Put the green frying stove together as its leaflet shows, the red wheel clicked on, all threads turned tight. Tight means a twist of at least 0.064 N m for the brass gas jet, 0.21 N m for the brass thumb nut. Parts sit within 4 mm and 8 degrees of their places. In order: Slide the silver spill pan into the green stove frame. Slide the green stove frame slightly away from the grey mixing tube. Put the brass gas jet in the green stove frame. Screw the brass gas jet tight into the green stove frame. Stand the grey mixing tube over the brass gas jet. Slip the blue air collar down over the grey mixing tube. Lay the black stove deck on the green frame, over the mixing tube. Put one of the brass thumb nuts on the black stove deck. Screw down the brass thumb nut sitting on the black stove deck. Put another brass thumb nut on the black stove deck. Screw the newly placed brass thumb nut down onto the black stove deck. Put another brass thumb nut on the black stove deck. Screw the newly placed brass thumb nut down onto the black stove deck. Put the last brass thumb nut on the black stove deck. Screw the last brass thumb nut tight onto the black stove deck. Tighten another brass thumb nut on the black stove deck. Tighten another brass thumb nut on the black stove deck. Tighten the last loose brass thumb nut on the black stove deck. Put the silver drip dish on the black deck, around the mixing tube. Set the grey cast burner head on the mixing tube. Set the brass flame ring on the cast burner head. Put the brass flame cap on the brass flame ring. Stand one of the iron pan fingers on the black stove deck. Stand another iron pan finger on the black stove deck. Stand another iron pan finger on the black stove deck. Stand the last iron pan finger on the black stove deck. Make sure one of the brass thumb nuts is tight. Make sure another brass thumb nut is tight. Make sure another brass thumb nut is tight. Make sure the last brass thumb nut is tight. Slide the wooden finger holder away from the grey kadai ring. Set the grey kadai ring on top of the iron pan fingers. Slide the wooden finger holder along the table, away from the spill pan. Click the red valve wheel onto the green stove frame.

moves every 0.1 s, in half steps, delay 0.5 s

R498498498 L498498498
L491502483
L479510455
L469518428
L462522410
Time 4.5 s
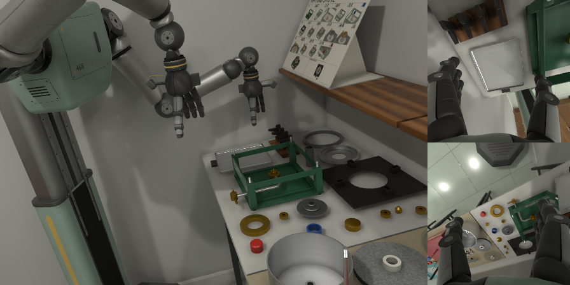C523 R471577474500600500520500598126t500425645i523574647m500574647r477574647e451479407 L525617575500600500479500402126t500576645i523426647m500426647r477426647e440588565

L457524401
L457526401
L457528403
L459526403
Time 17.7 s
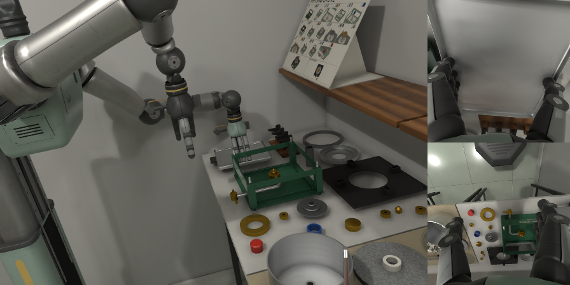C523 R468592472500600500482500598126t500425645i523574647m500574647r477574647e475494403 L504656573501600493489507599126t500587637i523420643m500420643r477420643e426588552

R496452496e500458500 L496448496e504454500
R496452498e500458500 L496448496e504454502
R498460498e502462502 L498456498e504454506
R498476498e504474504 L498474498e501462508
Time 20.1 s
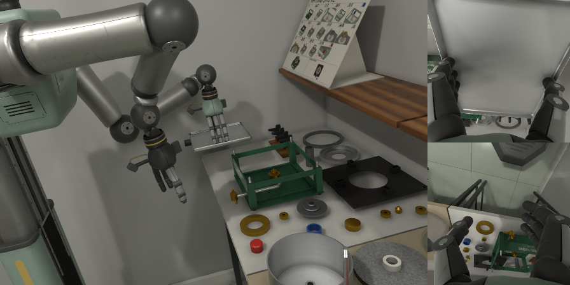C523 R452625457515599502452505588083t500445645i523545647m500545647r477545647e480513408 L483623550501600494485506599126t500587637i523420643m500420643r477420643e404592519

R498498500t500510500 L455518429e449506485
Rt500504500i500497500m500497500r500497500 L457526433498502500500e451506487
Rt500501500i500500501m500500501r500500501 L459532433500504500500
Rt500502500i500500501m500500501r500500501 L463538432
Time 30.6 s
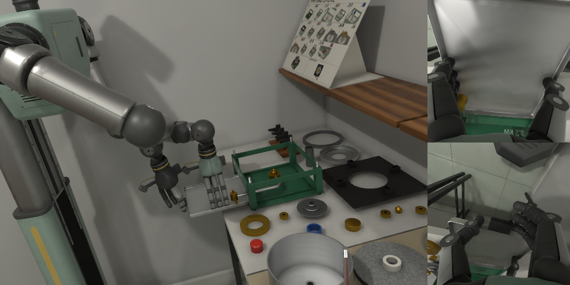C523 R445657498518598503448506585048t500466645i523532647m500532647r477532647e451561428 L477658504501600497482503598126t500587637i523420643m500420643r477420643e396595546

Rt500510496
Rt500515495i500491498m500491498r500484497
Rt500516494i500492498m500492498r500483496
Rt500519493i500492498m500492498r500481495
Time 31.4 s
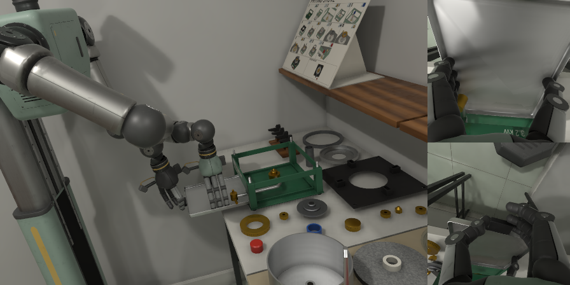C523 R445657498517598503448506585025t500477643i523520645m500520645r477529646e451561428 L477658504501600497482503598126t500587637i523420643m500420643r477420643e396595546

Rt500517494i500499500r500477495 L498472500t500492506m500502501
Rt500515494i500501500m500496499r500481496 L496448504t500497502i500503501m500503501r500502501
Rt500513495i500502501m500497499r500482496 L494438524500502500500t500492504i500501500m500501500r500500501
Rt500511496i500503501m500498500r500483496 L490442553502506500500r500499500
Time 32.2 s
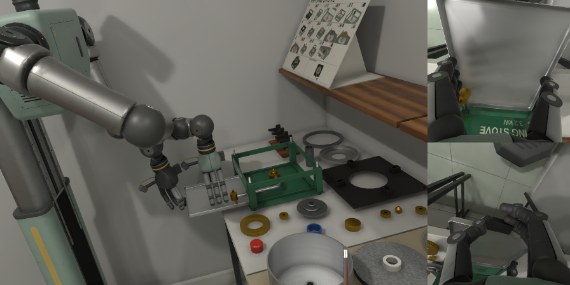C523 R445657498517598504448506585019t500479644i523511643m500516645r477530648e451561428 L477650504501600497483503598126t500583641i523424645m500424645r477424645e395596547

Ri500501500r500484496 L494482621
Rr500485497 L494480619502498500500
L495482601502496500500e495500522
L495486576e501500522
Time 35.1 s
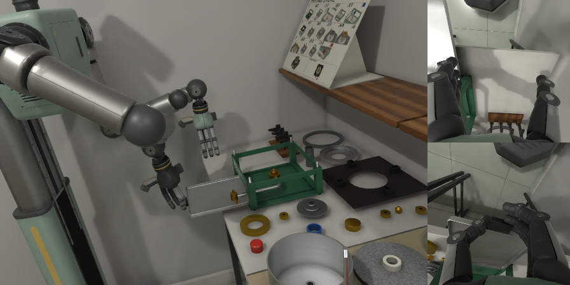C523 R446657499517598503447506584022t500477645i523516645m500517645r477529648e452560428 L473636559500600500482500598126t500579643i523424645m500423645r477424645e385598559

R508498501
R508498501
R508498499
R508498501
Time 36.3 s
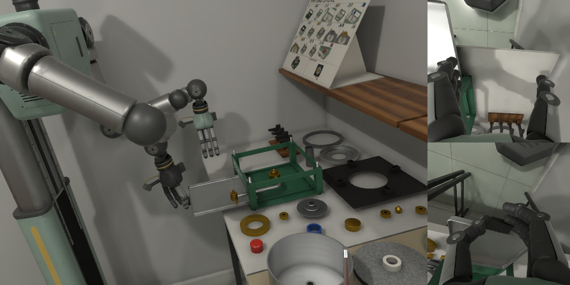C523 R449657500517598503446507584022t500477645i523516645m500517645r477528648e452560429 L473636559500600500482500598126t500579643i523424645m500423645r477424645e385598559

R549498509
R563498510
R565498510
R567498512
R567498512
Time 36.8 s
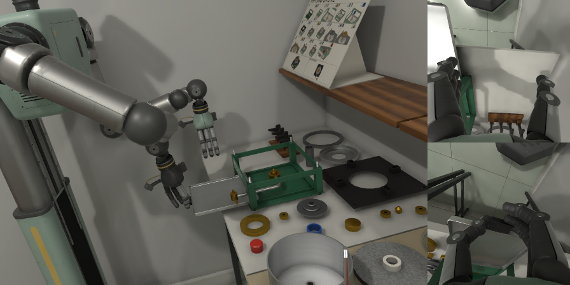C523 R450657500517598503446507584022t500477645i523516645m500517645r477528648e452559429 L473636559500600500482500598126t500579643i523424645m500423645r477424645e385598559

R567498510e513482521
R567498510e514482525
R567498512e510486527
R565498512e508488530
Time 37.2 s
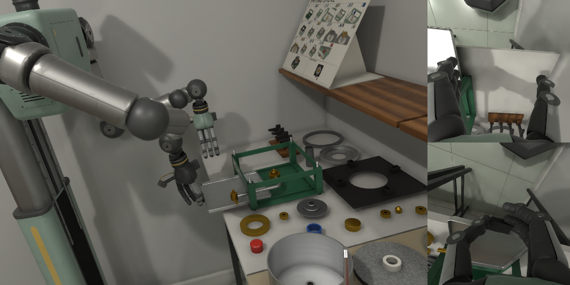C523 R464657502517598503446507584022t500477645i523516645m500517645r477528648e455557432 L473636559500600500482500598126t500579643i523424645m500423645r477424645e385598559

R559498508
R544498505
R524498502
Rt500510497i500499500r500483495
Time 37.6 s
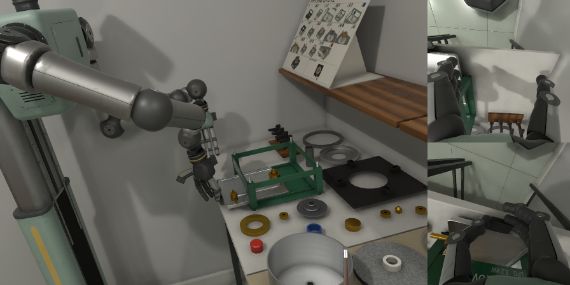C523 R479657505517598503446507584022t500477645i523516645m500517645r477528648e457553437 L473636559500600500482500598126t500579643i523424645m500423645r477424645e385598559

hold
hold
hold
R498498500
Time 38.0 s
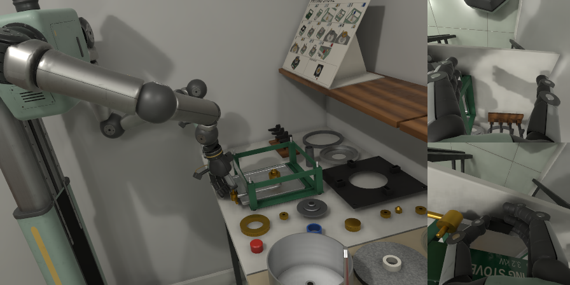C523 R491657507517598503446507584022t500477645i523516645m500517645r477528648e458552442 L473636559500600500482500598126t500579643i523424645m500423645r477424645e385598559

R502498500
R506498502
R508498501
R508498501
R508498499
R508498499
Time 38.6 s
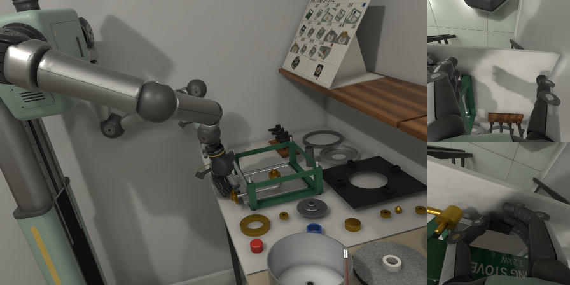C523 R491657507517598503446507584022t500477645i523515645m500517645r477528648e458552442 L473636559500600500482500598126t500579643i523424645m500423645r477424645e385598559

R508498499
R508498501
R498498500
hold
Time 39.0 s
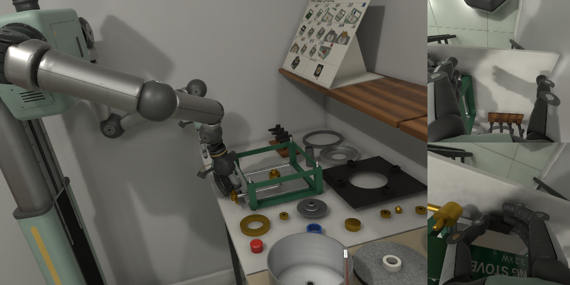C523 R493657507517598503446507584022t500477645i523515645m500517645r477528648e458551443 L473636559500600500482500598126t500579643i523424645m500423645r477424645e385598559

hold
hold
hold
hold
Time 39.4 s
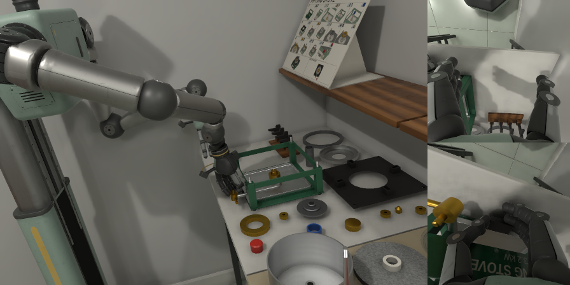C523 R494657507517598503446507584022t500477645i523515645m500517645r477528647e458551444 L473636559500600500482500598126t500579643i523424645m500423645r477424645e385598559

Rt500508497r500486496
Rt500504499r500494499
Rt500499500m500501500r500501500
Ri500501500
Rt500499500i500502500r500501500
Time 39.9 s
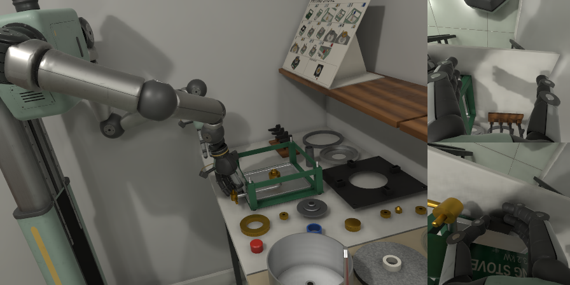C523 R494657507517598503446507584024t500475645i523515645m500517645r477530648e458551443 L473636559500600500482500598126t500579643i523424645m500423645r477424645e385598559

Rt500499500m500502500
Rt500498500i500503500m500503500r500502500
Rt500494500i500508501m500509501r500506500
Rt500492499i500512501m500513501r500506499
Rt500494500i500511501m500513502r500503499
Rt500497500i500508501m500506501r500499499
Rr500497500
Rr500496500
R496486498i500503500r500496500
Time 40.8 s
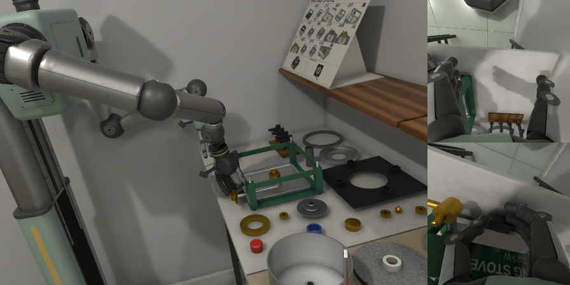C523 R494657508517598503446507584036t500471645i523522646m500524645r477534648e458551444 L473636559500600500482500598126t500579643i523424645m500423645r477424645e385598559

R492468499
R492454497i500501500
R490448497
R492464497
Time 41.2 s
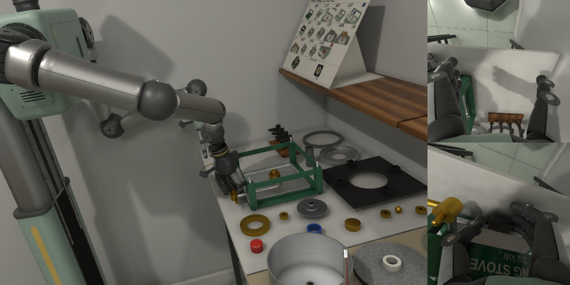C523 R494657508517598503446507584045t500468645i523528646m500531646r477533647e458551444 L473636559500600500482500598126t500579643i523424645m500423645r477424645e385598559

R496484498
hold
hold
R486482499504522502500t500499500i500501500m500501500r500501500
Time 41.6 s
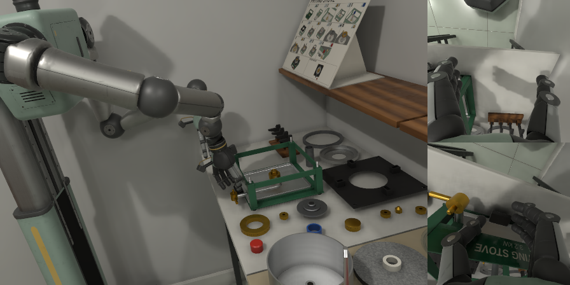C523 R493649507518598503446507584045t500468645i523530646m500531646r477530647e460548440 L473636559500600500482500598126t500579643i523424645m500423645r477424645e385598559

R476464498508546505500t500497500i500503500m500502500r500503500
R474452496509562507500
R480448495509572507500t500498500i500502500m500502500e510476495
R490452501509576507500e520450505
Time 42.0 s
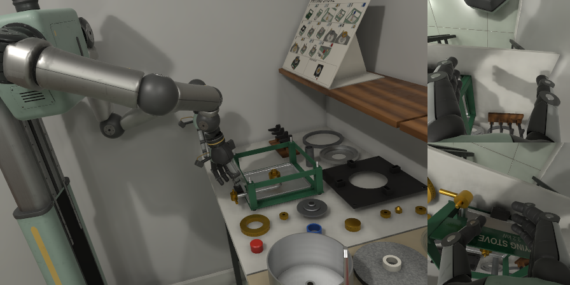C523 R493647507517598503446507584045t500468645i523530646m500531646r477530647e460547439 L473636559500600500482500598126t500579643i523424645m500423645r477424645e385598559

R500460502509576507500e523440512
R510472503507574508500e517450517
R520480505507574508500e511464521
R526488504505572508500e506482526
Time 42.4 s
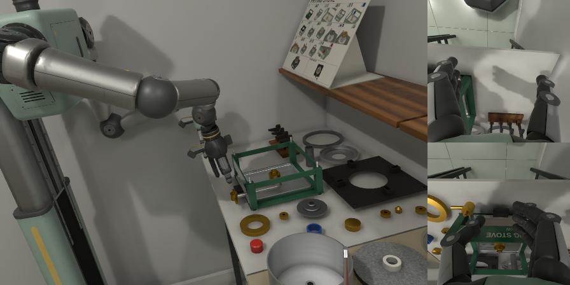C523 R488639507514599503480500598048t500466645i523532646m500532646r477532647e460548437 L473636559500600500482500598126t500579643i523424645m500423645r477424645e385598559

R532492506503570508500e504484534
R532498506503566508500e503490538
R532498506502566506500
R526502504502562506500
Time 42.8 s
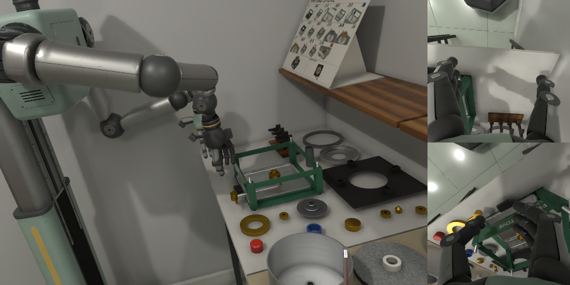C523 R489631507510599502536494593049t500466645i523533646m500533646r477533647e464537438 L473636559500600500482500598126t500579643i523424645m500423645r477424645e385598559

R522506503500558504500
R516510503500552504500
R510516501500544504500
R502532500500526502500
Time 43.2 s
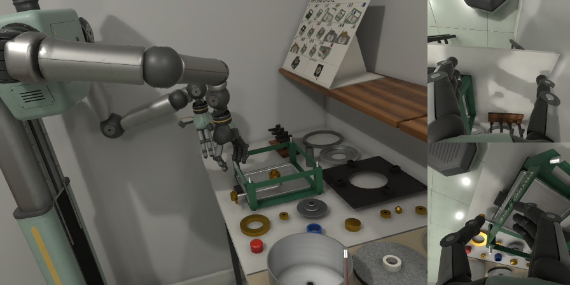C523 R497631509504600501582496557049t500466645i523533646m500533646r477533647e465533446 L473636559500600500482500598126t500579643i523424645m500423645r477424645e385598559

R498544500
R498530498500500498500
hold
R498498498
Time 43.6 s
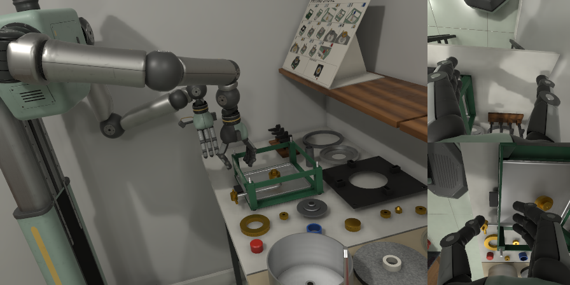C523 R502633510500600500598500520049t500466645i523533646m500533646r477533647e463537452 L473636559500600500482500598126t500579643i523424645m500423645r477424645e385598559

hold
hold
hold
R498498496
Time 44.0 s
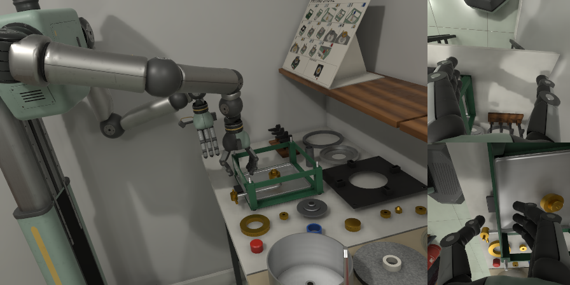C523 R502640510500600500599500517049t500466645i523533646m500533646r477533647e462540455 L473636559500600500482500598126t500579643i523424645m500423645r477424645e385598559

hold
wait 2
R482496495
R463498492
R457498493
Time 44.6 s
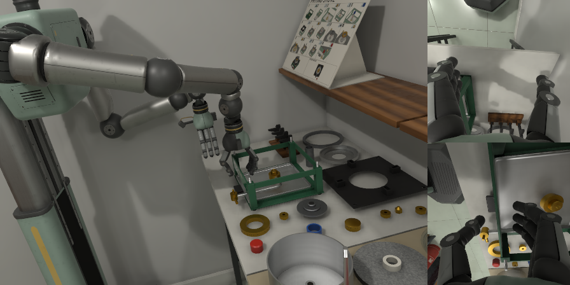C523 R502640510500600500599500517049t500466645i523533646m500533646r477533647e462540454 L473636559500600500482500598126t500579643i523424645m500423645r477424645e385598559

R459498493
R459498493
R453500491e501504480
R449502491i500492499m500492499r500492499
R447502490i500486499m500486499r500486499
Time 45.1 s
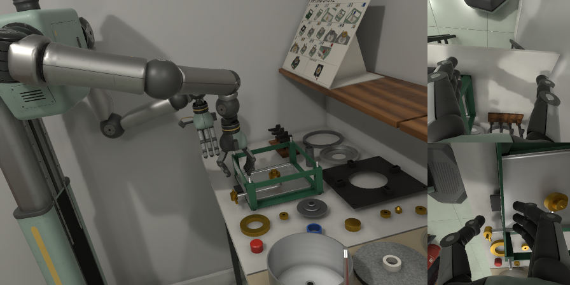C523 R498639509500600500599500517049t500466645i523533646m500533646r477533647e462541450 L473636559500600500482500598126t500579643i523424645m500423645r477424645e385598559

R453502491i500481499m500480499r500480498
Ri500476498m500475499r500475498
Ri500472498m500472498r500471497
Ri500470497m500469497r500468496
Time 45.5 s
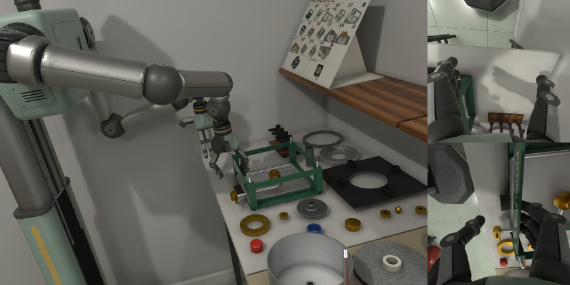C523 R493639508502600501599498516060t500466645i523544647m500544647r477544647e462542444 L474636559500600500482500598126t500579643i523424645m500423645r477424645e385598559

R468502494i500468496m500468496r500467495
Ri500468494m500467494r500466494
Ri500468493m500467493r500467493
Ri500469493m500468493r500467492
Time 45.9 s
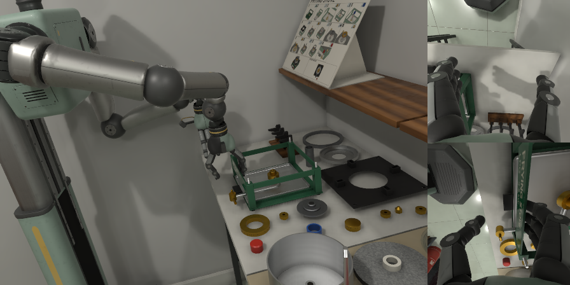C523 R490639508502600501599498516065t500466645i523548647m500549647r477549647e462543442 L474636559500600500482500598126t500579643i523424645m500423645r477424645e384599559

Ri500471493m500470493r500469492
Ri500473492m500472492r500471491
Rm500474492r500473492
hold
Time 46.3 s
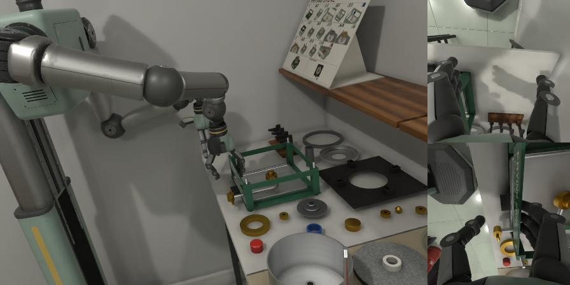C523 R490639507502600501599497516056t500466645i523539647m500540647r477540647e462543442 L474636559500600500482500598126t500579643i523424645m500423645r477424645e384599559

R468498496498498504500i500480494
R464498496i500482494m500480494r500479493
R464498496498498504500i500484495m500482495r500480494
Ri500485496m500483495r500481494
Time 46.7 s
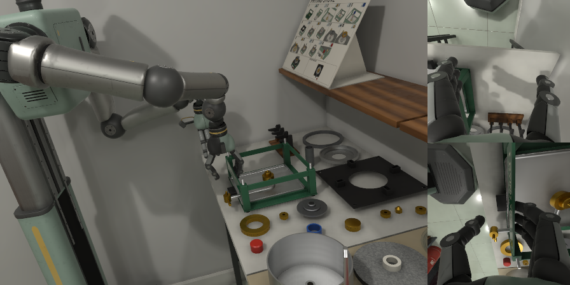C523 R489639507502600501599498516047t500465645i523530646m500530646r477531646e462543442 L474636559500600500482500598126t500579643i523424645m500423645r477424645e384599559

Ri500486496m500484496r500482495
Ri500487497m500485496r500483495
Ri500488497m500486496r500485495
R488498499500498504500i500490498m500488497r500486496
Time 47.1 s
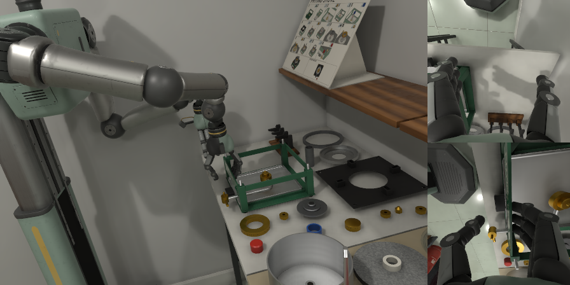C523 R488640507502600500599498516044t500465645i523527645m500528645r477528646e462543442 L474636559500600500482500598126t500579643i523424645m500423645r477424645e384599559

R514500503i500491498m500489497r500487496
R530494506i500494498m500492498r500490497
R524478504i500501500m500498500r500497499
R510466501i500511503m500511503r500509503e510470505
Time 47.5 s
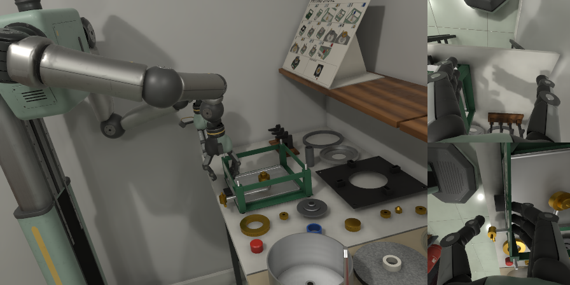C523 R487640507501600500599499516043t500465645i523526645m500527645r477527646e462543442 L473636559500600500482500598126t500579643i523424645m500423645r477424645e384598559

R502460498i500513503m500514503r500515504e514458499
R500460498i500511502m500513502r500515503
R498476498m500508501r500510502
hold
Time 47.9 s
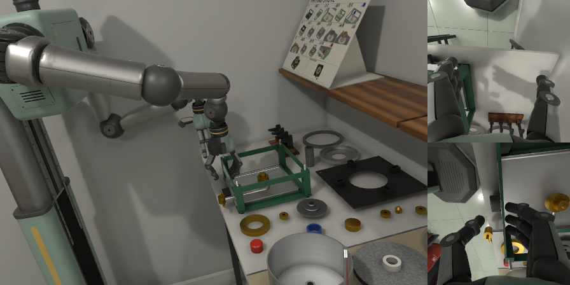C523 R491639508499600500599501517034t500465645i523519644m500517643r477516642e462542446 L473636559500600500482500598126t500579643i523424645m500423645r477424645e384598559

hold
R498484500500482500500e506476506 L517484509502502494500
R498468500500462502500e510454505 L537468516501502486500
R498456500500448500500e512436505 L557458512503502482500
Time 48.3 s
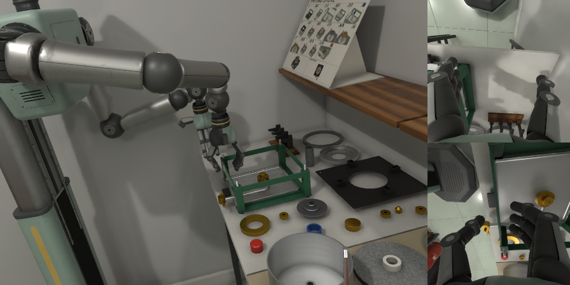C523 R492631508499600500599501517047t500465645i523531646m500530646r477530646e464535444 L473636559500600500482500598126t500579643i523424645m500423645r477424645e385598559

R498448500502440500500e512424503 L570456501503500480500
R498444500502436500500e508422503 L575460487505498480500
R498446498500438500500e504438506 L572470471505498480500
R498456498500450500500e502456504 L560480468503498482500
